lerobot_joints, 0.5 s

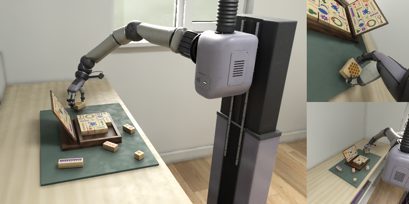R joints 112 61 3 54 20 -51 -105, 458 -508 46, 0 0 -100, 83 56 1, 47, tips 13 7 105, 20 67 105, 6 66 106, -9 34 51. Torso joints 739. Base. Camera 702 812 580, -41 -84 -37, -90 43 3
{"j1.pos": 112.1, "j2.pos": 61.4, "j3.pos": 2.9, "j4.pos": 53.6, "j5.pos": 19.6, "j6.pos": -51.1, "j7.pos": -105.5, "grip.pos": 59, "thumb_x.pos": 12.9, "thumb_y.pos": 6.7, "thumb_z.pos": 104.7, "index_x.pos": 20.0, "index_y.pos": 66.9, "index_z.pos": 105.4, "middle_x.pos": 5.8, "middle_y.pos": 66.4, "middle_z.pos": 105.8, "ring_x.pos": -8.8, "ring_y.pos": 33.9, "ring_z.pos": 50.8, "t1.pos": 739.4, "forward.pos": 0.0, "left.pos": 0.0, "turn_left.pos": 0.0}

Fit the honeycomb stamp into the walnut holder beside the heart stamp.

{"j1.pos": 132.2, "j2.pos": 56.7, "j3.pos": -5.7, "j4.pos": 75.3, "j5.pos": 10.6, "j6.pos": -46.1, "j7.pos": -106.0, "grip.pos": 40, "thumb_x.pos": 13.4, "thumb_y.pos": 13.6, "thumb_z.pos": 104.6, "index_x.pos": 19.8, "index_y.pos": 64.2, "index_z.pos": 105.1, "middle_x.pos": 5.6, "middle_y.pos": 61.8, "middle_z.pos": 105.0, "ring_x.pos": -8.8, "ring_y.pos": 34.4, "ring_z.pos": 49.7, "t1.pos": 739.4, "forward.pos": -0.3, "left.pos": -0.1, "turn_left.pos": 0.0}
